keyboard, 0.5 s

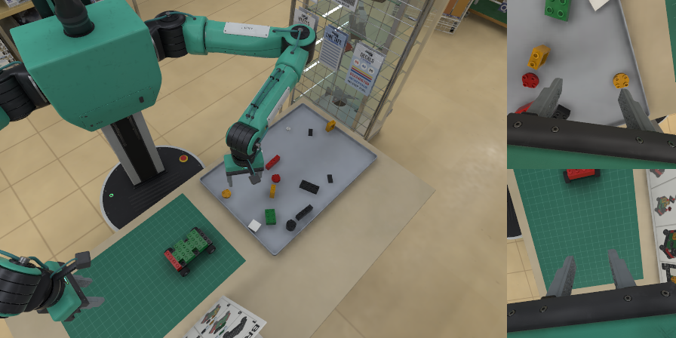R -352 750 162, 20 96 18, 68 -1 -73, 46. L -19 869 527, 1 100 -1, -98 0 -17, 79. Base. Camera 963, 1 84 55, 100 -1 0

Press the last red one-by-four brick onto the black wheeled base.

L> d81 f16 w104 q31
